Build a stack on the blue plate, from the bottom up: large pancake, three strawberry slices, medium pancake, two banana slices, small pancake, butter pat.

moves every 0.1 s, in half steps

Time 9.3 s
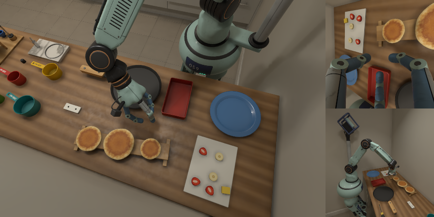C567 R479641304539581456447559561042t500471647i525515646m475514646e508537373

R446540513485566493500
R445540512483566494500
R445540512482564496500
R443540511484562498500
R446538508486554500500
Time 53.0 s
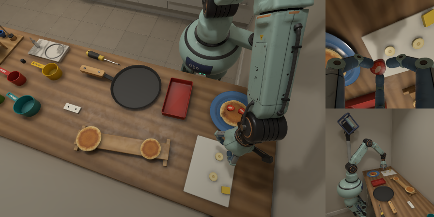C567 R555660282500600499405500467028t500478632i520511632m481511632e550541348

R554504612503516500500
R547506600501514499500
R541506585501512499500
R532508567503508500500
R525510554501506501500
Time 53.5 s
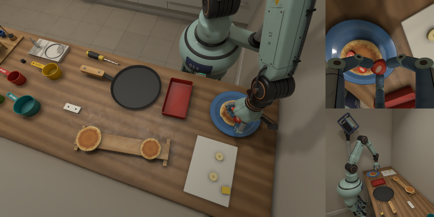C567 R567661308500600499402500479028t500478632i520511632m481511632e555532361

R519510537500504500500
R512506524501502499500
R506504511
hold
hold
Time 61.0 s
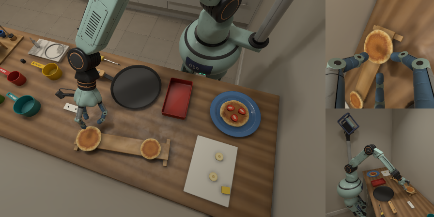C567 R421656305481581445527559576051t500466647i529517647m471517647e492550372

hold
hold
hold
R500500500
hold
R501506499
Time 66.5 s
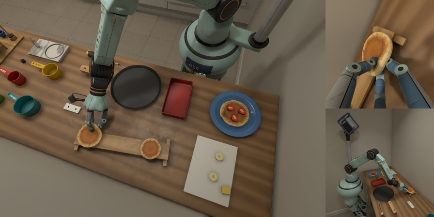C567 R420668302474564428521577561001t500489649i505505649m494505649e484560371

R499462496500500500500i493494496
R496450493
R497440489
R506434489500496500500
R520432489500488500500
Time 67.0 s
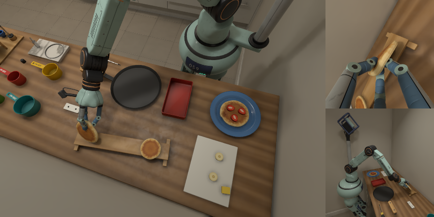C567 R420654300475564428520577561001t500489649i505505649m494505649e489552373

R552448496500474500500
R585466507500462500500
R602480513500454500500
R609486514499450499500
R610492516500450497500
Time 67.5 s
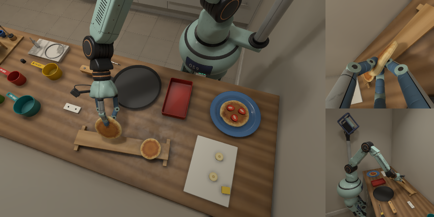C567 R446645302504564423496577564001t500489649i505505649m494505649e496543377

R613496516501450499500
R613498516501450499500
R610500516500450497500
R609500514499450499500
R610500516499450499500
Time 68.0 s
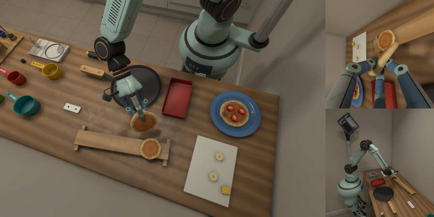C567 R477644307537565433467576556001t500489649i505505649m494505649e502538377

R612500514500452497500
R612502514501452499500
R613502516501450499500
R614502514500450497500
R613502513499452499500
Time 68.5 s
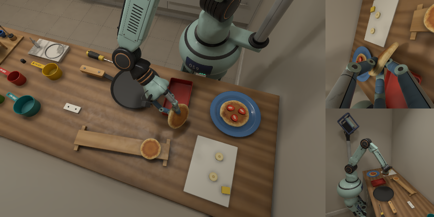C567 R509645311562565456447576537001t500489649i505505649m493505649e510536373

R614504514500452500500
R614504514501454499500
R613504513500454497500
R613506513500454497500
R612508514501458499500
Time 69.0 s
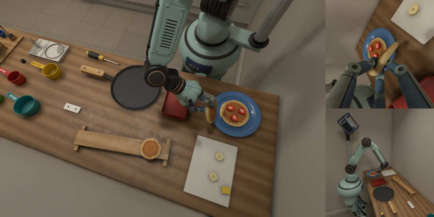C567 R540646316575565486436576512001t500489649i505505649m493504649e520535366

R612508514500460500500
R607508513499464499500
R602510513500468497500
R589510511501474499500
R573510509500480500500
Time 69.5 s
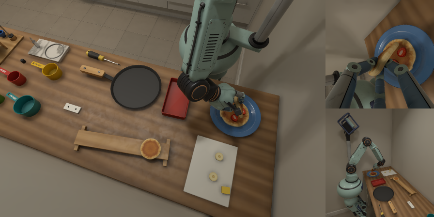C567 R567649320575565510435576493001t500489649i505505649m493504649e532535359

R562510509499484499500
R551510506499490499500
R541510505500494500500
R528508503
R518506502
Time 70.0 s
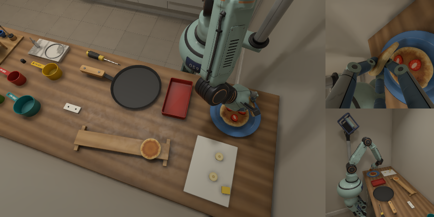C567 R578651321575565515436576488001t500489649i505505649m493504649e538536356

R510502502
hold
R500500500
hold
hold
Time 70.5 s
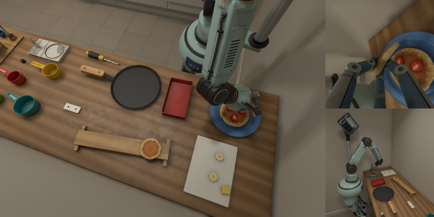C567 R579652322575565515436576488001t500489649i505505649m493504649e538536356

R500508500499498499500
R499518499
R494524497
R486528497501500499500
R475528494
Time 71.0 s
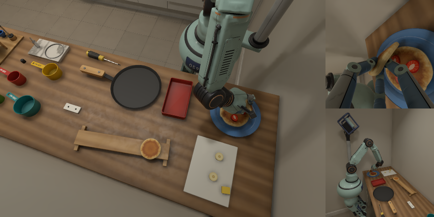C567 R577657321575564515438577487001t500489649i505505649m493504649e537540351

R465528492
R462528492
R462530492
R468530492
R473530495
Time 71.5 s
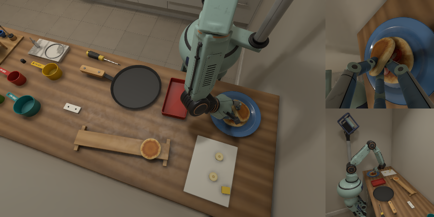C567 R568664319576564515438577488001t500489649i505505649m493504649e530547346

R480528497
R483524497
R489516497
R493512498
R497506500499500501500
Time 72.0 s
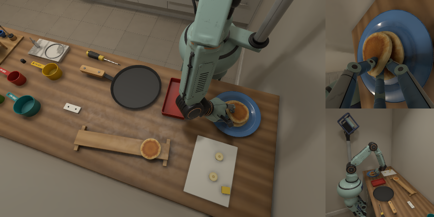C567 R564670318576564515438577487001t500489649i505505649m493504649e527551343

R500502500
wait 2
Ri494494496
Rt500502497i499497497m500499497
R496500499t500493498i509503498m492504498
R492498497t500487498i516507498m486508499
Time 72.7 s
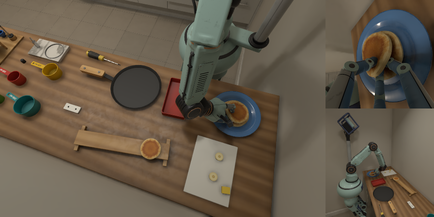C567 R564670318575564515437577487004t500487648i506505648m492505647e527551343

R484494498t500487499i517508499m486508500
R477490497i511506499m491505500
R473480493t500497500i505503500
R473468493
R475454491501500501500
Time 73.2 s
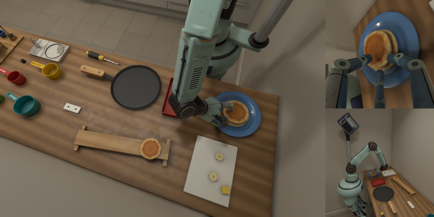C567 R558666317575564515437577487034t500474647i522512647m479512647e524549346

R478446486500500506500
R485452470497500514500
R491464459497500523500
R495476460497500523500
R496484465494500520500
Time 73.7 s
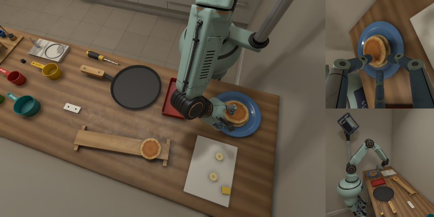C567 R553655308564576513426565485034t500474647i522513647m479512647e529541352

R499494479497500511500
hold
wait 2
Rm499500500
Rt500492503i507504503m493504503
Rt500475505i523513505m477513505
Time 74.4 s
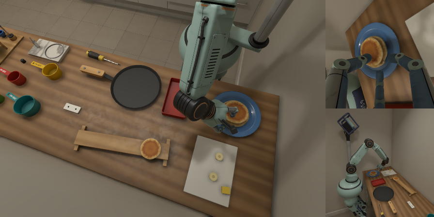C567 R553654306561578512424563485038t500473648i523513647m477513647e531540353

Rt500455502i538522502m461522502
Rt500457498i540523497m460523497
Rt500470495i528516495m472517495
Rt500485496
hold
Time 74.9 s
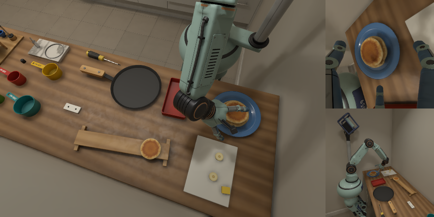C567 R553654306561578512424563485142t500419647i569540647m430541647e531540353

Rm498501499
hold
R500500497500500503500t500506500i496498500m504497500
R497500486498500510500t500513500i490495500m510494500
R498500475496500515500i491495500m510494500
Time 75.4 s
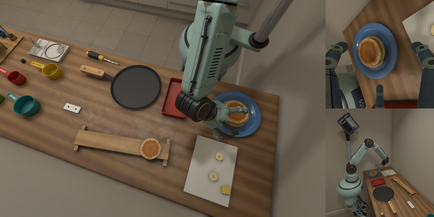C567 R553654304558581512421559484130t500427647i563537647m437536647e532540353

R499502467494500520500t500509499i492495499m509495499
R499504465494500523500t500506499i492495499m509495499
R498504466495500521500t500505500i491495500m510494500
R499502465495500521500t500506500i490494500m511494500
R499504467495500521500t500507500i490494500m511494500
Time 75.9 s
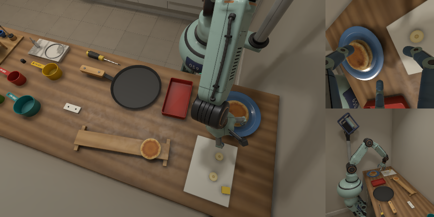C567 R552655295541591508411541482101t500438646i550529647m452528647e537539352

R499504467494500523500t500508500i490494500m510494500
R499504465494500523500t500508500i490494499m510494497
R499506465495500521500t500508500i490494495m510494493
R499508465497500523500t500508500i490494491m511494489
R499506465495500521500t500509500i488493487m511494489
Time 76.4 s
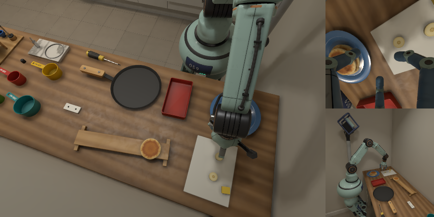C567 R551657285521598505404522481066t500450646i533519640m469518638e542541349

R499508465494500523500t500512495i491495491m504498494
R499512465494502523500t500512491i496498495m503498497
R498514463494502520500t500512489i498499499m502499499
R498518466496500518500t500511492i497498498m502499498
R498520472497500514500t500510499i489494495m510494495
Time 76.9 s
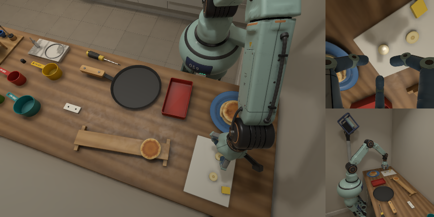C567 R549661275503600500402503481043t500470635i525514632m474515632e547545344

R500518480498500510500t500498501i499500500m501499500
R499512490t500498497i503502501
Rt500499497i504502502
Rt500504498i495497497m506497497
Rt500500501i501501500m499501500
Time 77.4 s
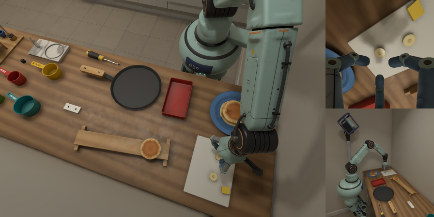C567 R549663273500600500402500481039t500470633i523513632m477513632e548548342

R500502500t500503498i499499499m502499499
R500514500t500499499i504502502m496502502
R501528501500500497500
R501544501
R500554500500500497500
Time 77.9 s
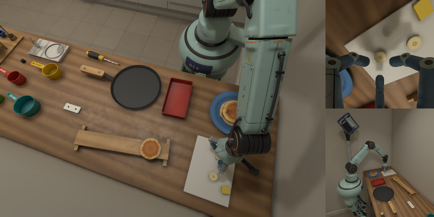C567 R549671274501600500402501481042t500470632i525514632m475514633e547550339

R500552500
R500540500
R501526501
R500516500
hold
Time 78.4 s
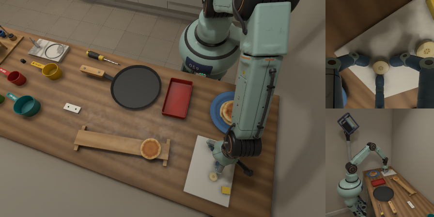C567 R549679274502600500402502481042t500470632i525514632m475514632e547556335

hold
hold
Rt500512500i490494500m510495500
Rt500503500i498499500m502499500
Rt500502499i499499499m501499499
Rt500500499i500500499m500500499
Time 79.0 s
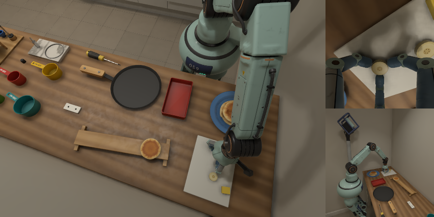C567 R549679274502600500402502481033t500476632i521512632m479512632e547556335

hold
Rt500502500
Rt500504501i497498501m503498501
Rt500504501i497498501m503498501
Ri496498501m504498501
Rt500501500i498499500m502499500
Rt500501499i498499499m502499499
Ri497499498
hold
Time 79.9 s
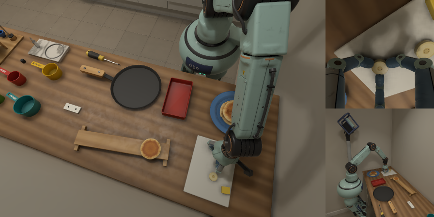C567 R549679274502600500402502481027t500479633i519511633m481511633e547555335

R500498500
R500494500
R501482501
R503466503
R504450510
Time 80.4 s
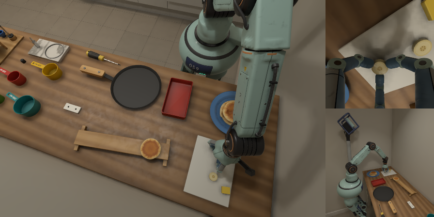C567 R550675274502600500402502481027t500479633i518511633m481511633e547553337

R507438518
R515430536
R526430558
R537442581501500501500
R542464598
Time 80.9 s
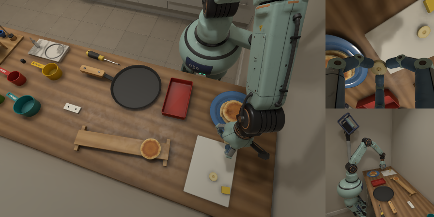C567 R555657287501600499402501481027t500479633i518511633m481511633e550538352

R547482605
R547496608
R545502604501500501500
R540504592
R533506574
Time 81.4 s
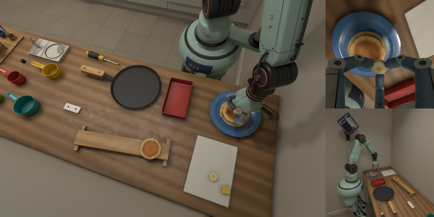C567 R567656314500600499402500481027t500479633i518511633m481511633e554527369

R525508560
R518508544
R514508528
R507506516
hold
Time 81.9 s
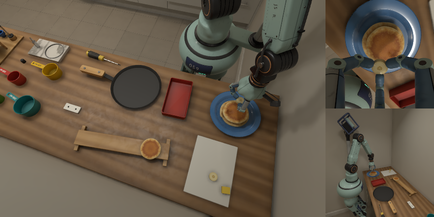C567 R572658325500600500402500481027t500479633i518511633m481511633e555525374

hold
hold
R499512499
R497524497
R497538494501500501500
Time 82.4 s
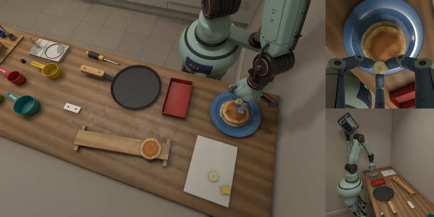C567 R572661325500600500402500481027t500479633i518511632m481511633e556526371

R496546496
R496544496
R497536497
R500524500
R500512500
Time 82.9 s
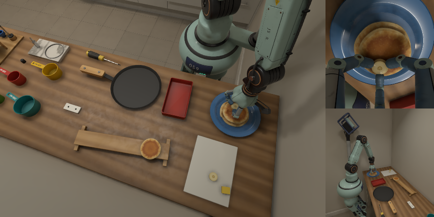C567 R571670324500600501402500481027t500479633i518511632m481511633e558531362

R500504500
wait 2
Ri498499499m502499499
R500500500499500499500t500499499i501500499m500500499
R500498500t500495500i504502500m496502500
R500496500t500492500i507504500m494504500
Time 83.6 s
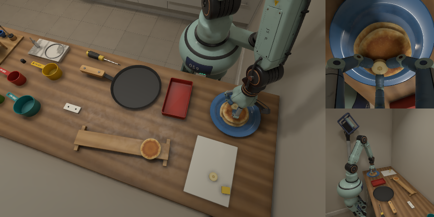C567 R571671324500600500402500481028t500478632i519511632m481511633e558531362

R500490500m494503500
R497480497m496502500
R493466484500504500500
R488458470500508500500
R478458449500512500500
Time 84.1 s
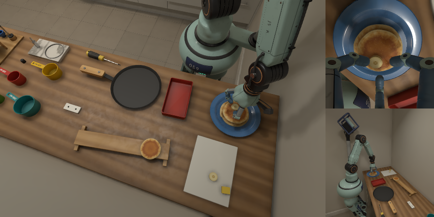C567 R569664321500600500401500484043t500470633i525515632m475515633e556529366

R469462425500516500500
R459472403501522501500
R453484389501526501500
R451492383500528500500
R449498382499528501500
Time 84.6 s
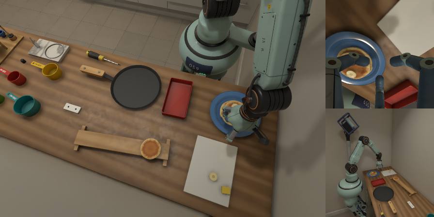C567 R558657294501600501400501505043t500470633i525515632m474515633e551535356

R449504385499526501500
R451508386499524501500
R455510393497522500500
R459514403497520500500
R466518422499516501500
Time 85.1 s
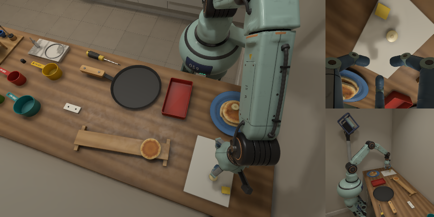C567 R546658267501600501403501526043t500470633i525515632m474515633e546552338

R477520442499510501500
R484520460
R490516476497502500500
R497508489
R500502497
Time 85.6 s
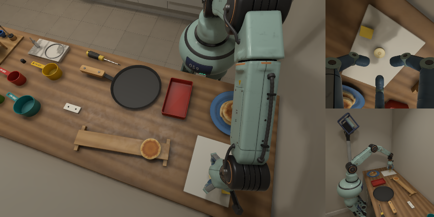C567 R541663255501600501405500532043t500470633i525515632m474515633e544561332

R500502500499500501500
hold
hold
R500514500
R503530500
